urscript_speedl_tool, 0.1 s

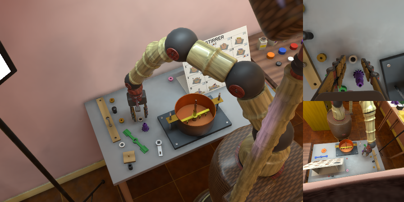R -145 1222 845, 1 100 0, 99 -1 16, 46. Camera 2067, -5 79 61, 100 7 0

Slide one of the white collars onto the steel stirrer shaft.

speedl(in_tool([0.003, -0.005, 0.054, 0.00, 0.00, 0.00]), a=5)
rq_move(176)
